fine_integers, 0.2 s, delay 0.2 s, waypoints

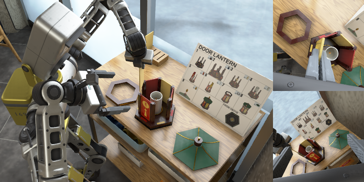R 322 -167 547, 73 49 -48, 43 -87 -24, 110. L 379 198 318, 8 38 -92, 98 -20 0, 3. Base. Camera 410 -696 1133, -4 67 -74, 100 5 -1
32182,-16695,54739,-23579,-3773,-12828,11000,37908,19766,31764,-22168,-18034,-4539,308,0,0,0

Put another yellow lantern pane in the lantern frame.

32250,-16675,54746,-23578,-3772,-12828,11000,37908,19766,30964,-22165,-18034,-4535,8,-1,3,-1
